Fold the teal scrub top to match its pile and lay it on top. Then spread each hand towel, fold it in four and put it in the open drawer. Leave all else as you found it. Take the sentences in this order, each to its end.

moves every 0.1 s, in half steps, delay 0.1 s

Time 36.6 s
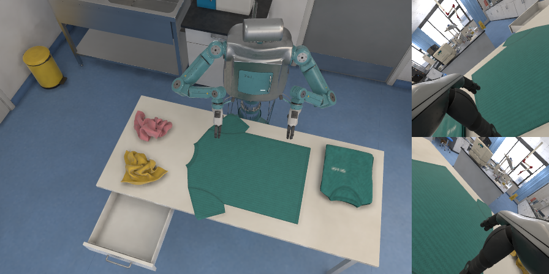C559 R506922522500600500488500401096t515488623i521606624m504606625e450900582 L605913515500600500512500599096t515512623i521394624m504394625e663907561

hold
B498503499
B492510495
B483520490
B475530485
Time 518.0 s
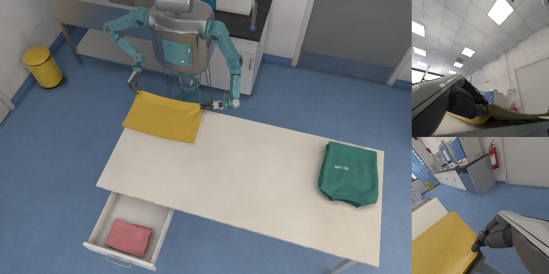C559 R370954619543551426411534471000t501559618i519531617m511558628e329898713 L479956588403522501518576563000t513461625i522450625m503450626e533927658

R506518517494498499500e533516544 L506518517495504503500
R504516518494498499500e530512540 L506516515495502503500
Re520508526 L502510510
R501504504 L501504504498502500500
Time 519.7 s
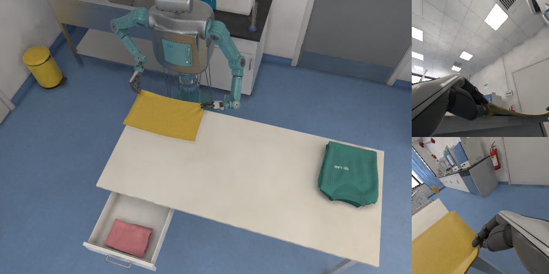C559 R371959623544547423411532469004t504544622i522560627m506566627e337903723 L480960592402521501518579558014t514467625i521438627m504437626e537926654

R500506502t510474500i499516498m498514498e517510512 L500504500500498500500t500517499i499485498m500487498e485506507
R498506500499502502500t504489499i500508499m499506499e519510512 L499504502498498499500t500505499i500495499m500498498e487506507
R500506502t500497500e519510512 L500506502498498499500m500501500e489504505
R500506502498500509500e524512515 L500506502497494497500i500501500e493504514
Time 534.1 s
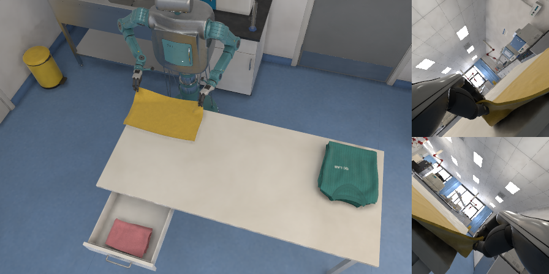C559 R369949617489569429490428432000t514542624i522551626m505544622e345906728 L477947583472573438530568567000t515461625i521450626m504451625e530918692

R493464479522500497500 L498470482517500492500
R493466477522500497500 L497472480517500494500e506518464
R493468477522500497500 L495474479517500494500e502520456
R492472475522500497500 L497476476517500492500e501522451
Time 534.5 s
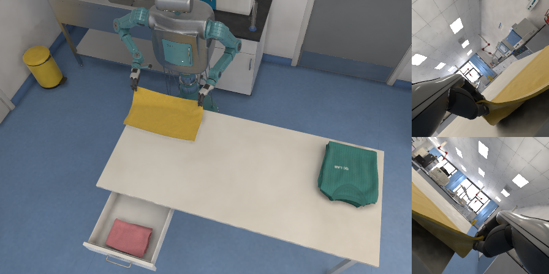C559 R367942613491580440488440421000t514542623i522551626m505544622e335902720 L477941580476581447533558574000t515461625i521450626m504451625e532921684

R492476473522500497500 L496478474517500492500e499522443
R491480471521500495500 L494480473517500492500e498524437
R489482470521500495500 L493482471517500492500e494524428
R488484468522500497500 L492484467519500492500e489522418
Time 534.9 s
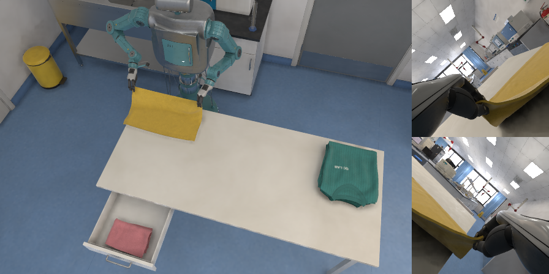C559 R366937608493587452487451414000t514542623i522551626m505544622e329899712 L476938576480588456536548580000t515461625i521450626m504451625e532925675

R490484465522500497500 L490484463521500491500e486520411
R489486461522500497500 L489486461521500491500e480514406
R489488460522500497500 L489488460521500491500e478510405
R488488458521500495500 L486488458519502492500e476504405
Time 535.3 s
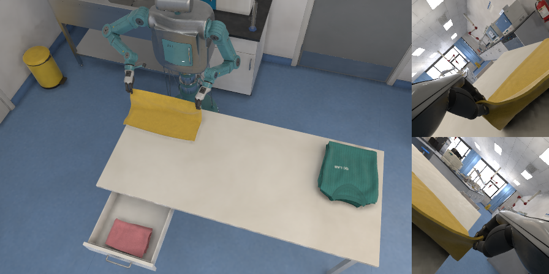C559 R363935601495594466486466407000t514542623i522551626m505544622e325899700 L474935569486594469538534586000t515461625i521450626m504451625e529929657

R488492458521500495500 L486490456519502492500
R486494458520500497500 L488494456521500491500
R488498458520500497500 L488500458521500491500
R488504456520500497500 L488504458519500492500
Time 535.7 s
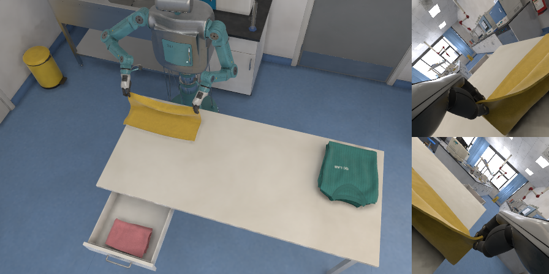C559 R361933592497598483485483403000t514543623i522551626m505544622e326900684 L471933559493599485541517590000t515461625i521450626m504451625e522928634

R488510456520500497500 L488510456517500492500
R488514456520500497500 L485514454517500492500
R488518456519500496500 L486518456519500492500
R488522456519500496500 L486520458519500492500
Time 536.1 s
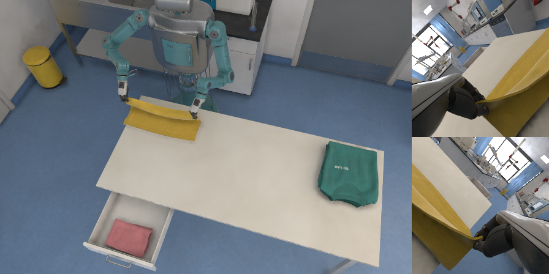C559 R358935583500600498485498401000t514543623i522551626m505544622e329901671 L469936550499600498541502591000t515461625i521450626m504451625e516924621

R488524458520500497500 L486522458519500492500
R489524460518500498500 L489524460517500492500
R490524463516500498500 L490524463513500493500
R490526467512500499500 L490526467511500495500
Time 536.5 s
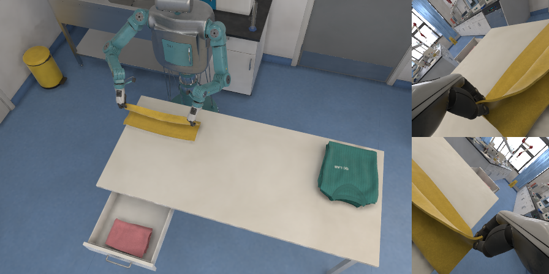C559 R356941575502599512486512402000t514543623i522551626m505544622e334901660 L466940542505599511541488590000t515461625i521450626m504451625e510920611

R491528469510500500500 L491528469509500496500
R491532469510500500500 L491530469509500496500
R491532471510500500500 L491534471509500496500
R492532475508500498500 L492532475507500496500
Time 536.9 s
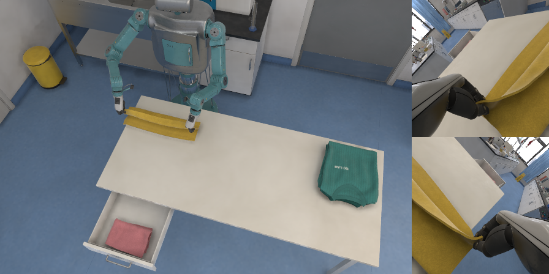C559 R354947569503598521486521403000t514543623i522551626m505544622e338901652 L464947536508598519540479589000t515461625i521450626m504451625e505916606

R496520484506500499500 L495520487503500497500
L497506495
R500500500 L500500500500500500500
hold
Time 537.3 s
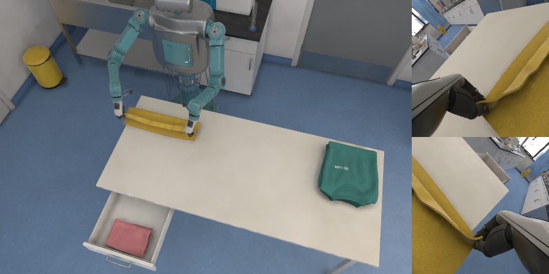C559 R353950566504597524486525404000t514543623i522552626m505544622e340901649 L464950533510597522540476588000t515461625i521450626m504451625e504914604

hold
hold
hold
hold
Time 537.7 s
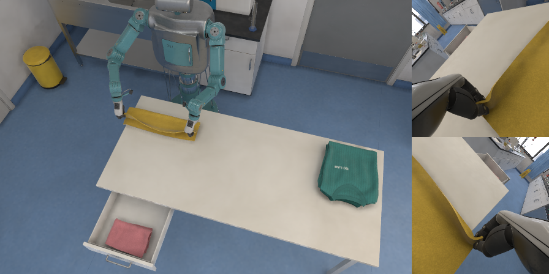C559 R353950566504597524486524404000t514543623i522552626m505544622e340901649 L464950533510597522540476588000t515461625i521450626m504451625e504914604

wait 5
R500506500 L500508500502500500500
R500514502502500500500 L500516500
R502520501504500499500 L499518502503500497500
R502518501 L499518502
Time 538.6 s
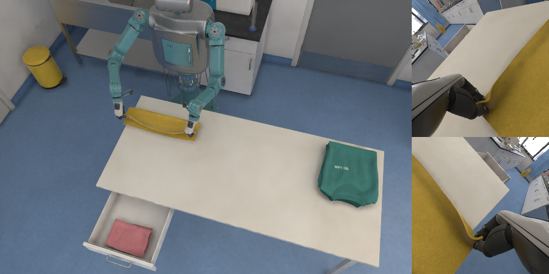C559 R353952567504597525486525404000t514543623i522552626m505544622e341901649 L464952534510597523540475588000t515461625i521450626m504451625e504914604

R502516501502500501500 L499516502502500500500
R500516502504500501500 L500516502502500500500
L500510502
R500504500
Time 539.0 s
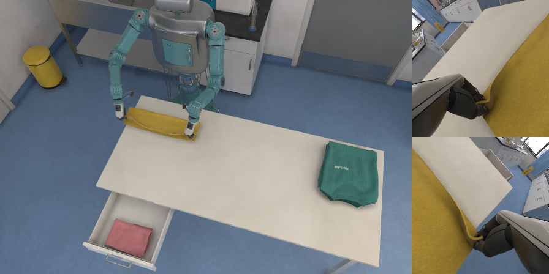C559 R354956567504596527486528405000t514543623i522552626m505544622e342902648 L464955534511596525540473588000t515461625i521450626m504451625e503915605

hold
hold
R500502498498500500500t505529485 L500502498
R500504498496500501500t504522489i497480490m500500499 L499504496496500501500t504469485i498518491m501505496
R499504496492500500500t502501498i499499498m500509501 L499502496493500504500t502492495i499499498m500491500
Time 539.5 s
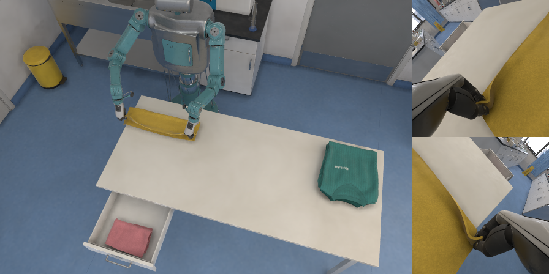C559 R354956567504596527486527405000t514543623i522552626m505544622e342903649 L463956534511596525540473588000t515461625i521450626m504451625e503915605

R499502496486500501500t501481501i499516500m499527503 L499502496489500505500t501515499i500481500m500477501
R499500494484500504500t501475502i499520500m499525504 L499502494485500507500t501522500i500477500m500481501
R499500494482500504500t502472502i498521498m500522503 L497502495483500508500t501524500i500478499m500482500
R498500492480500503500t500487501i499515498m501516501 L496500493483500508500t500511500i500490499m500492500
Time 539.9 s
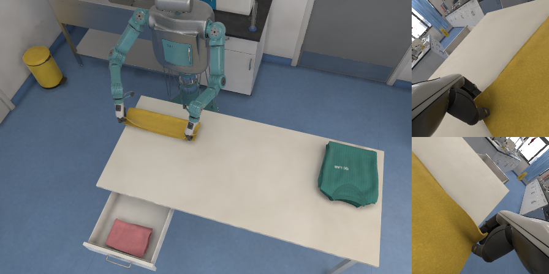C559 R353956565502598517486517403028t515526624i521569626m504568625e341905653 L463957533507599516541483590029t515475624i521431626m504432625e505918608

R498500490480500503500t500497500i499510497m501512500 L496500491481500508500i500498500
R497500488482500502500t500502500 L495500489481500508500t500499501
R497500488482500502500i499501499 L497500488483500508500
R497498486482500502500i500498500m501500500e495502513 L497498486485500507500
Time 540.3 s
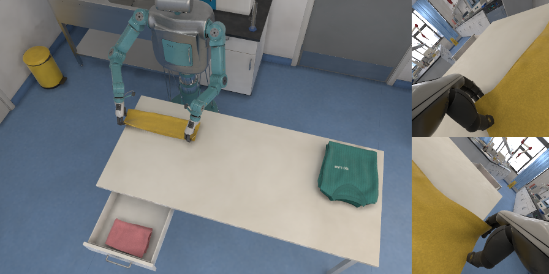C559 R353957563501600505486505401048t515518624i521581623m504581625e340906656 L462957530502600504541495591042t515482624i521425625m504426625e507920612

R496496484484500502500i500496501m501498500 L494498485485500506500
R494494483486500501500i500495501m500497500 L494494483487500505500
R494492483486500501500i499495502m500497501 L494490483487500505500
R496484482490500502500i499495501m500497501 L494484485491500504500
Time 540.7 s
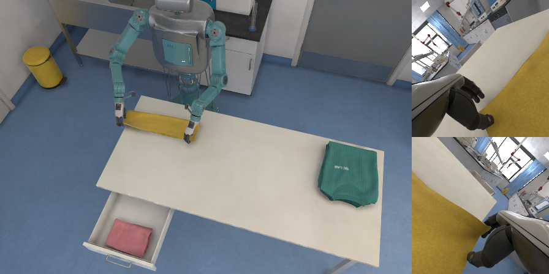C559 R352956559499600492486492401044t515519624i521578624m504578625e340907658 L461956526497600493541508591041t516481625i521425626m504426625e507921614

R497476486494500501500i499495501m500497501 L495476487495500503500
R498464492i500496500m500498500 L498464492
R500452502498500500500 L500452502498500500500
R503442514496500501500i500498500 L506442515498500500500
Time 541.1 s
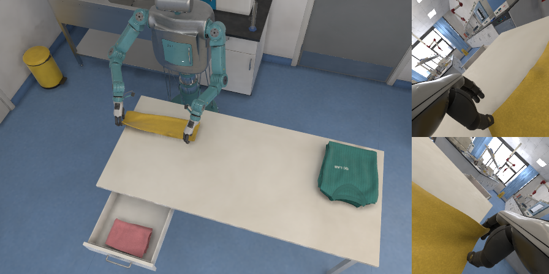C559 R351950556498599488486488402040t515519624i521574626m504574626e339905657 L460950524495599489541512590041t516481625i521425626m504426625e507920612

R506436525496500501500 L508436525496500501500
R509432539494500501500 L512432536495500503500
R516428550492500500500 L515428548493500504500
R518432560490500500500 L518432560491500504500
